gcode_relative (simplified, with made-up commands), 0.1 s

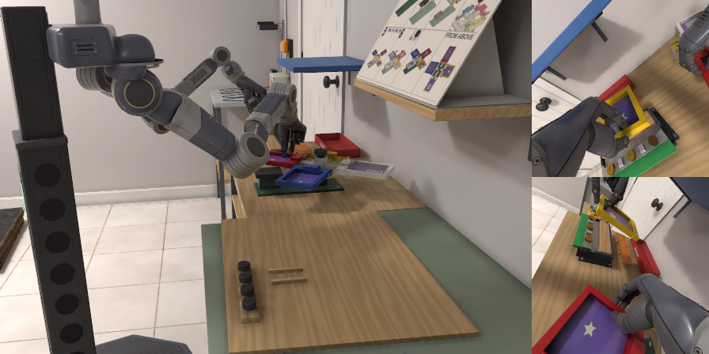R 602 24 83, -4 6 -100, 75 66 1, 7, tips 16 36 125, 24 59 126, 6 57 126, -10 43 56, -22 42 51. L 628 279 167, 5 -2 -100, -92 39 -5, 7, tips 14 -33 124, 23 -55 126, 5 -56 125, -10 -43 56, -22 -42 51. Base. Camera -202 -1367 517, 44 84 -31, 88 -47 -2

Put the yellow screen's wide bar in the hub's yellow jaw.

T1 G91 G1 X-8.6 Y-3.1 Z-0.8 A0.1 B0.0 C3.5 S0.0
T2 G91 G1 X0.0 Y0.0 Z0.0 A0.0 B0.0 C0.0 S0.0
